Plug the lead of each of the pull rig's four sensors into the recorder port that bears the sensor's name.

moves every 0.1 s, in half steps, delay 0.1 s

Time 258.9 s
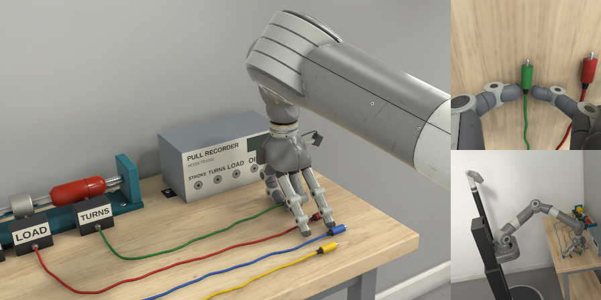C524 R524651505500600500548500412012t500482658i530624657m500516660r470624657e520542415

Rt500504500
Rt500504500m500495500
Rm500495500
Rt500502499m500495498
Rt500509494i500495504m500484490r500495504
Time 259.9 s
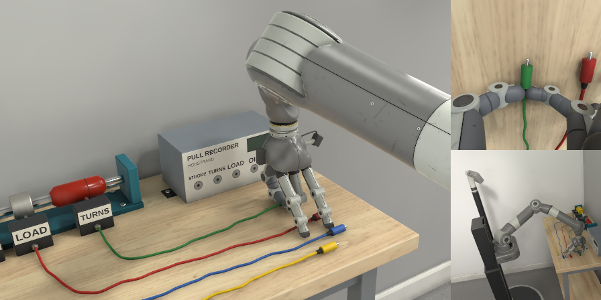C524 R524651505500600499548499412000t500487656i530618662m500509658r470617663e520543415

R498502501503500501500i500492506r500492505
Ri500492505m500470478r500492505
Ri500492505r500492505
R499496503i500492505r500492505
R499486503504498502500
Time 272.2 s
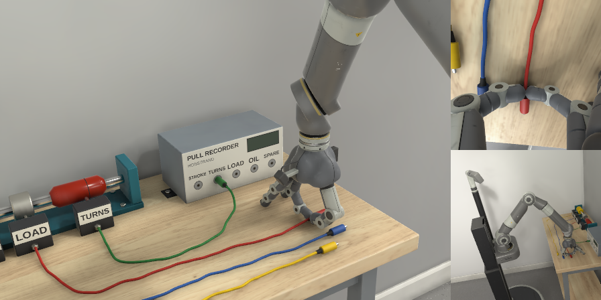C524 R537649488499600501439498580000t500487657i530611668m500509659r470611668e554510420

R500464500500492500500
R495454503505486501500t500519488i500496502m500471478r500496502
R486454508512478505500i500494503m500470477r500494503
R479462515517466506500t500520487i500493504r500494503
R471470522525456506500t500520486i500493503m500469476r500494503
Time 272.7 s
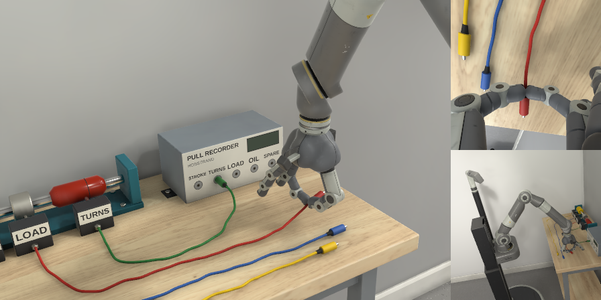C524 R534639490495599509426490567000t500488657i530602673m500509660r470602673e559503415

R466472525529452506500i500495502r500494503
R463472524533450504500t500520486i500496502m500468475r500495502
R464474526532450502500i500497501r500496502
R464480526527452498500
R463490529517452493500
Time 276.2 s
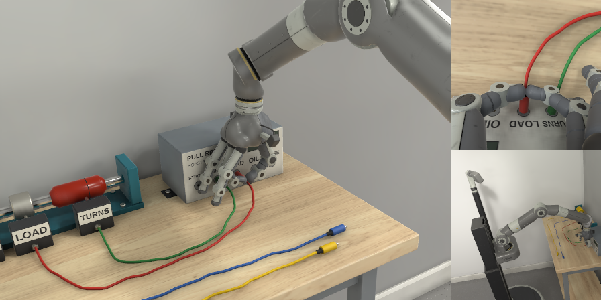C524 R503642519493600498415493448000t500488659i530595676m500510661r470595676e554534442

R490494518
hold
R491494519504500502500
hold
hold
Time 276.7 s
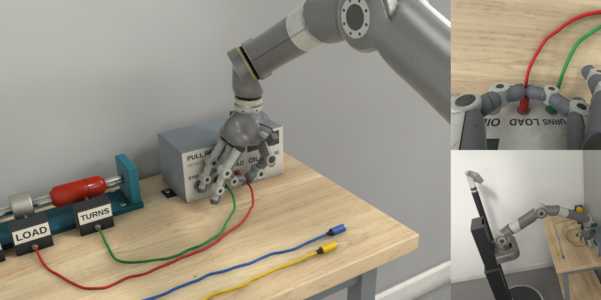C524 R503642519493600498414493449000t500488659i530595676m500510661r470595676e554535443

R494494513
R497494506
R499496503
R502496496
hold
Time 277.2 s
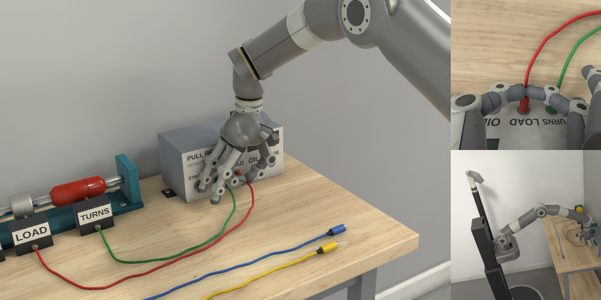C524 R503642519492600499415493448000t500488659i530595676m500510661r470595676e555533442

hold
R502498499500500500500
hold
hold
hold
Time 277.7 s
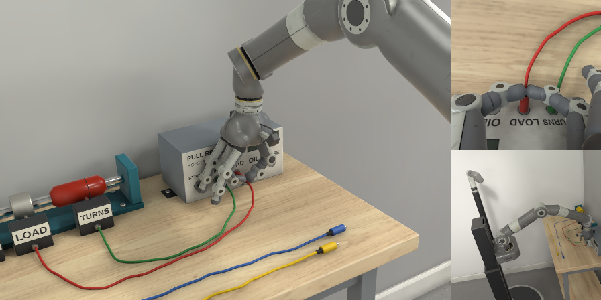C524 R503642519493600499415493448000t500488659i530595676m500510661r470595676e555533442

R501498497
Rt500517487i500505498m500472479r500505497
Rt500505495i500518490m500489491r500517491
Rt500494499i500527483m500505498r500521488
Rt500492500i500521486m500509499r500518488
Rt500492500i500513490m500510500r500511492
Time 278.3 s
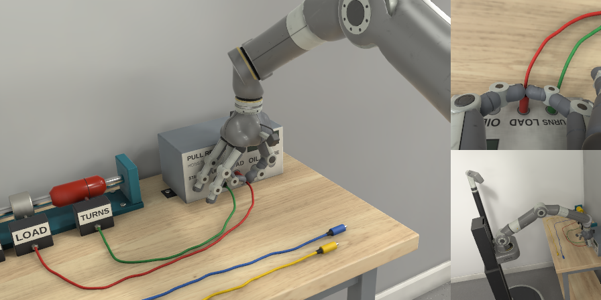C524 R503642519492600499415493448003t500485658i530616664m500511659r470614666e555533442

Rt500495500m500506501
Rt500498500m500501501r500505496
Rr500505495
Rm500499500
Rt500501500r500504497
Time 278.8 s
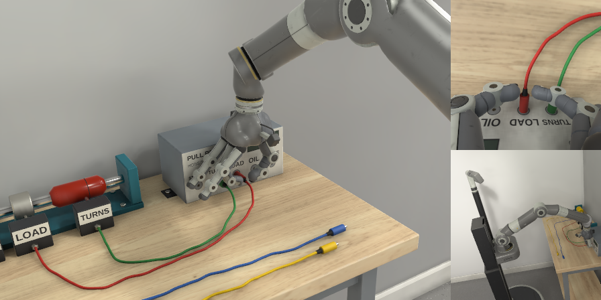C524 R503642519492600499415493448016t500479658i530624657m500518660r470621660e555533442

hold
Rr500504496
Rr500501499
R502492496
R507484491503502501500
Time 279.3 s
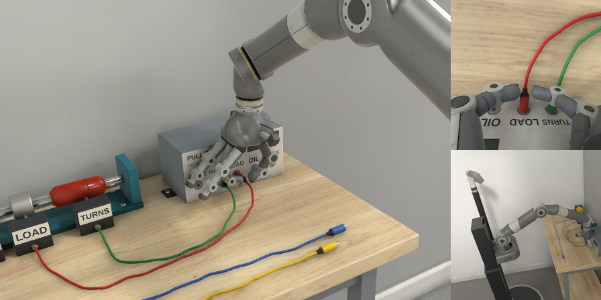C524 R503641519492600499415493448015t500480658i530624657m500518660r470625657e555532441

R510472482504510502500
R519466473506518503500
R528468465510528506500
R540476453515540510500
R546484445517550513500
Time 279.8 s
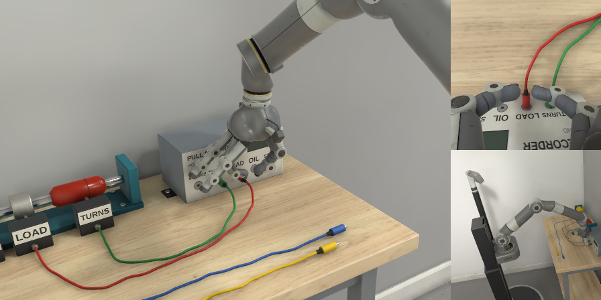C524 R508634512489599508407493464015t500480658i530624657m500518660r470625657e560514430

R550488440517554518500
R552490442517556520500
R553492441514554520500
R552494442506552515500
R550498443498554508500
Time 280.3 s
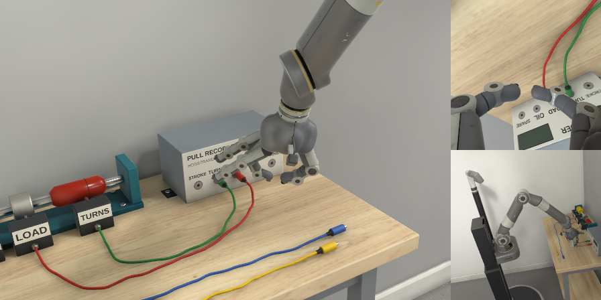C524 R522631497482593531403477512015t500480658i530624657m500518660r470625657e567497410

R549500445488554500500
R547502446481554491500e468494458
R547504446479554484500
R548506448481554483500
R541510452483554482500
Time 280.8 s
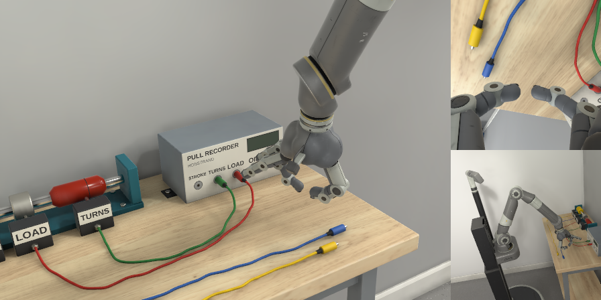C524 R536631481500597524422485561015t500480658i530624657m500518660r470624657e560494398

R535514461487550482500
R521516476491538485500
R510514489495526487500
R503510498498514492500
hold
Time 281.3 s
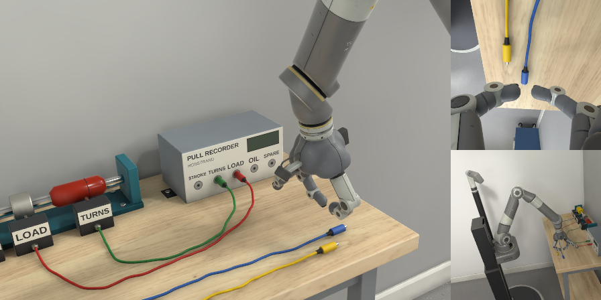C524 R543635474519597512449499586015t500480658i530624657m500518660r470624657e550499397

hold
hold
hold
hold
R501512502495500508500
R502528503489498516500
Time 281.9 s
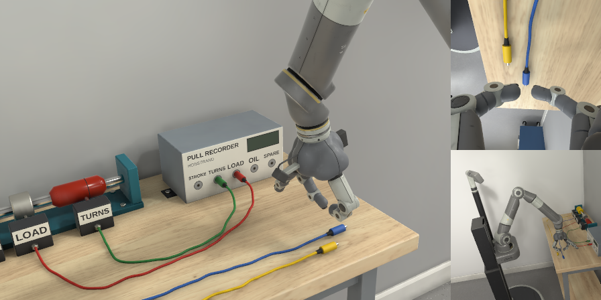C524 R543636474518598511450500586015t500480658i530624657m500518660r470624657e551499399

R505544504484498524500
R504552502484498528500
R503548501489500521500
R501540502496500509500
R497530499
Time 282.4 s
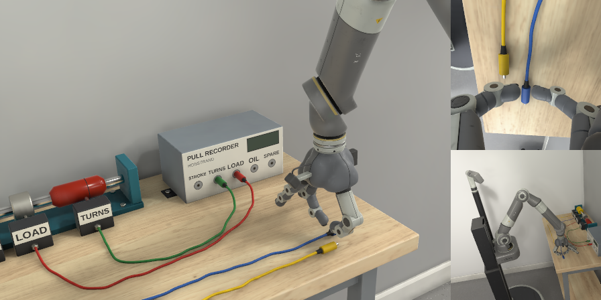C524 R544649474501600500449501586015t500480658i530624657m500518660r470624657e557503413

R499520498499500503500
R502510499
hold
hold
Rt500503501m500497501
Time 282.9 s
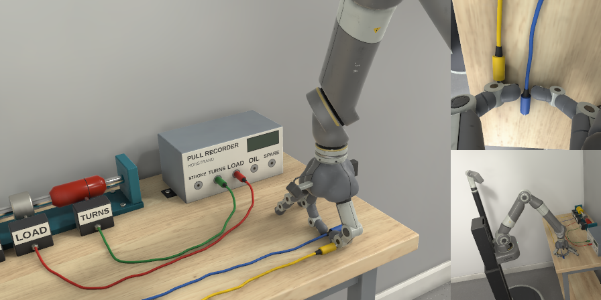C524 R543651474500600499449500586014t500480657i530624657m500518660r470624657e557504415

Rt500504500m500496500
Rt500504500m500496500
Rt500504500m500496500
Rm500496501
Rt500499500m500500501
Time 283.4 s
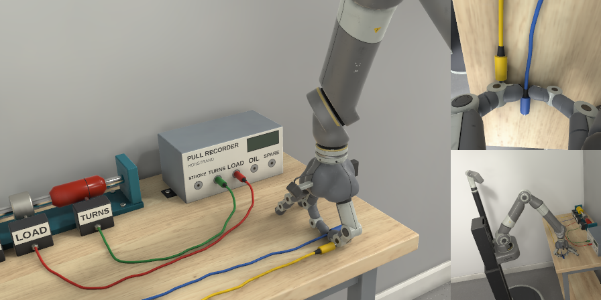C524 R544651474500600499449500586006t500484658i530624657m500513660r470624657e557504415

Rt500506496i500497503m500489493r500497503
Rt500513491i500493506m500478484r500493506
Rt500519487i500493506m500471478r500493506
Rt500519488i500492506m500471479r500492506
Ri500492506m500472480r500492506
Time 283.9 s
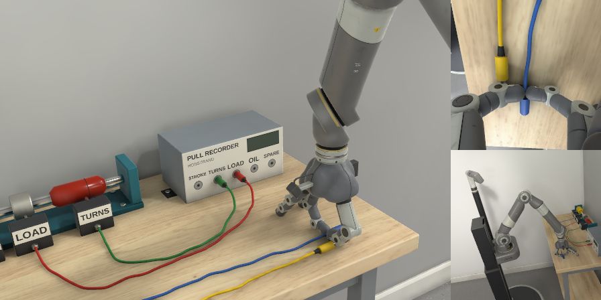C524 R543651474499600500449500586000t500486656i530620661m500510657r470620661e557504415

Ri500492506m500472480r500492506
Rt500519488i500492506m500471480r500492506
hold
Ri500492506m500471479r500492506
hold
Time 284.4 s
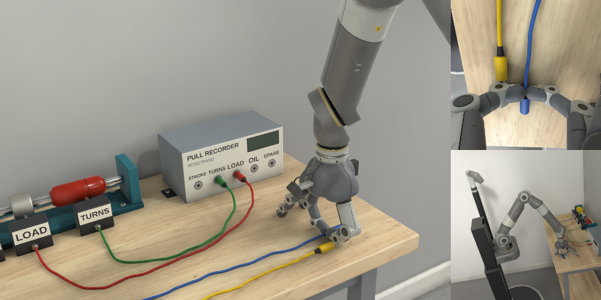C524 R543651474499600501449498586000t500487656i530615665m500510658r470616664e557503414

R502504496
R502496496496498498500t500520487i500492505m500470478r500492505
R502488496
R501472497499494498500i500492505r500492505
R494458501503490501500i500492505r500492505
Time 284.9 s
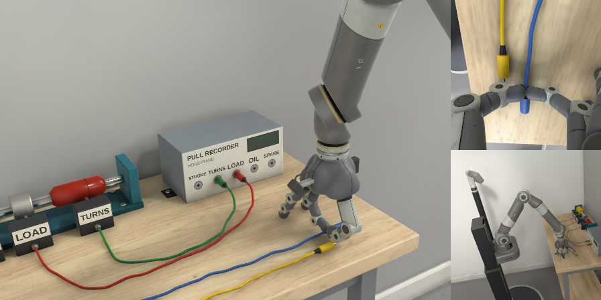C524 R543647474499600501447498585000t500487657i530608670m500510658r470608669e559502412

R479452508508478505500i500492505r500492505
R464458514514468508500i500493504r500492504
R448466522521458508500
R436470526526450508500t500518488m500471479
R428472528530446508500t500516490m500474482r500498501
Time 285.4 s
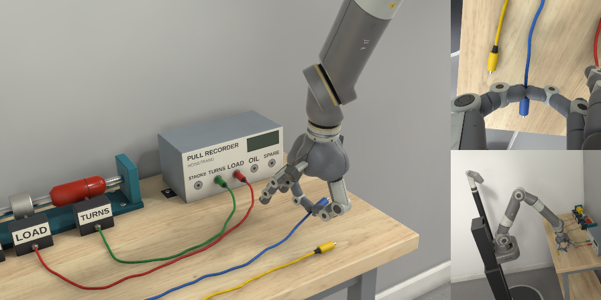C524 R532636479490598515422482561000t500488657i530599675m500510659r470598675e564496406

R428476528532448507500t500514491i500501499m500476484r500501500
R428478528529448502500t500514491i500502498m500477485r500502499
R427484529525448495500t500515491r500503498
R422498532513448487500t500515490i500502499m500476483r500503498
R420510533502446480500t500516490m500475483
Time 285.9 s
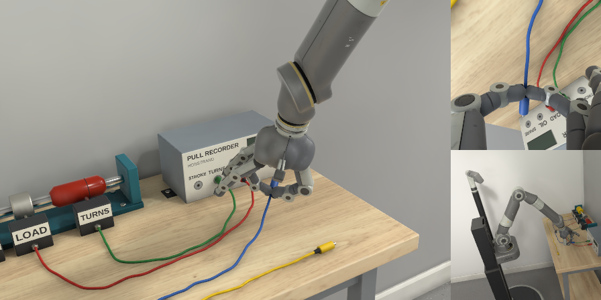C524 R511632487480594528403476510000t500488658i530600673m500509660r470600674e562498408

R419516536495446475500t500516489m500474482
R420518538490448476500t500517489e441564553
R424520536490450478500i500499500m500473481r500499500e445572556
R430524535489452481500t500518488m500472480r500499501
R448528533490460487500i500499501m500472479r500499501
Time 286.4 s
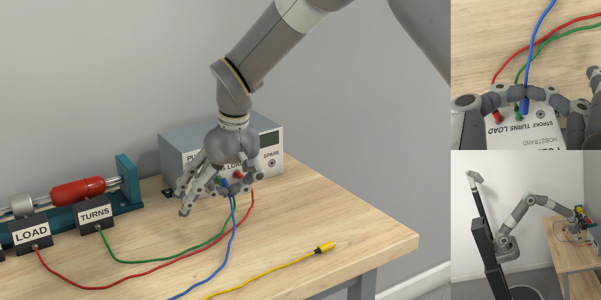C524 R490638496491599512407497462000t500488658i530600674m500509660r470600673e548516423

R466528529492472491500t500519487i500499501m500471478r500498501
R480522521497482495500i500498501m500470478
R489516513499490498500t500520486m500470477r500498501
Ri500498501m500469476
R501502502
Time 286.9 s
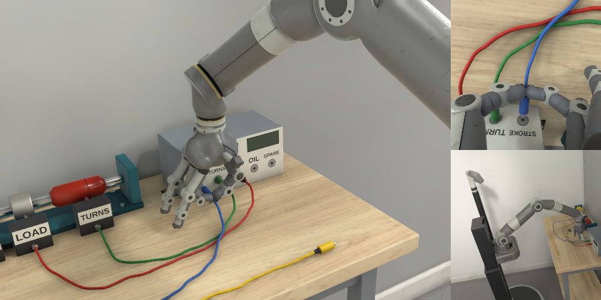C524 R485643501495600507415500448000t500488658i530598675m500509660r470598675e544527430

Rt500521485i500498501m500468475r500498501
hold
R499500503
R497500506496498498500i500498501m500467474r500498501
R493502509495498496500
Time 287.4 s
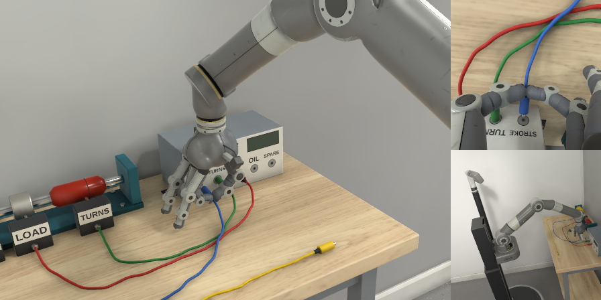C524 R484643502496600505415500447000t500488658i530596676m500509660r470596676e544528431

R490502515495500496500
R489502516495500496500
R491500517
R492498514
R494492510
